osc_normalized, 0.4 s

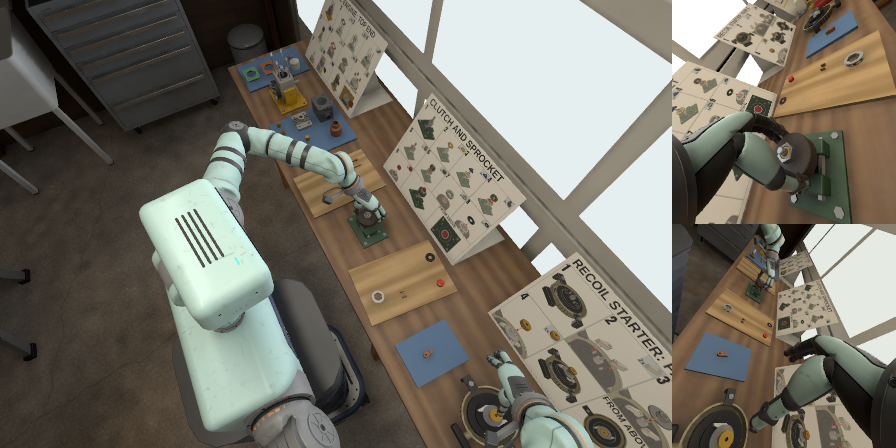R 412 -310 1133, 0 0 -100, 47 88 0, 81, tips 13 -10 103, 18 89 104, 3 90 105. L 420 230 959, -1 -2 -100, -64 77 -1, 54, tips 13 -5 105, 21 -71 106, 6 -71 105. Base. Camera 141 -257 1950, 16 45 -88, 90 -44 -6

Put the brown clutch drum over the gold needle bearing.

[0.000, 0.000, 0.000, 0.000, 0.000, 0.000, -1.00, 0.000, 0.000, 0.000, 0.000, 0.000, 0.000, 0.000, 0.000, 0.000, 0.000, 0.000, 0.000, 0.000, 0.000, 0.000, -0.54, -0.009, 0.155, 0.009, 0.006, -0.089, 0.005, 0.000, -0.087, 0.012, 0.000, 0.000, 0.000]
